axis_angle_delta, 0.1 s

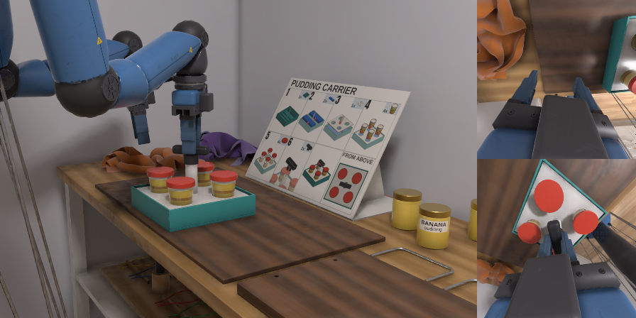R 423 2 151, 1 0 -100, -72 -70 0, 21. L 417 267 132, 12 -4 -99, -26 -96 0, 73. Base. Camera -97 -1034 393, 51 83 -23, 85 -52 0

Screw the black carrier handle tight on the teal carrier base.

right position: -0.1 0.1 0.1; rotation: 0.00 0.00 -1.00 26.5; gripper: 1.1
left position: 0.0 0.0 0.0
base: 0.0 0.0 0.0
